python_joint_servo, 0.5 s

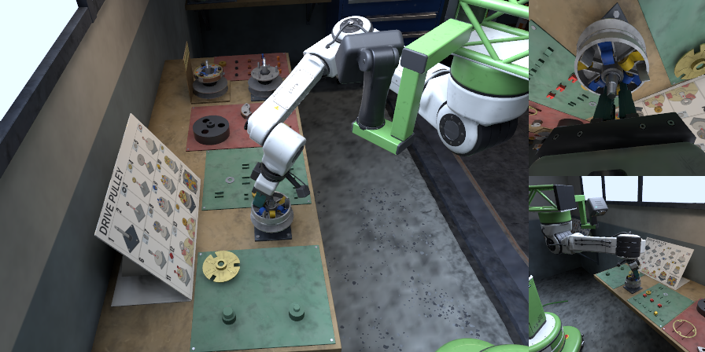R joints 19 94 -106 116 -114 71 -99, 707 236 93, 33 9 -94, -37 93 -3, 13. Torso joints 426. Base. Camera 109 757 914, 54 -49 -68, -70 -72 -4
arm.servo_j([0.337, 1.648, -1.853, 2.025, -1.986, 1.243, -1.732])
arm.gripper.move(0.013)
torso.move(0.426)
base.move(0.000, 0.000, 0.000)

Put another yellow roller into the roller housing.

arm.servo_j([0.337, 1.649, -1.854, 2.024, -1.986, 1.242, -1.733])
arm.gripper.move(0.028)
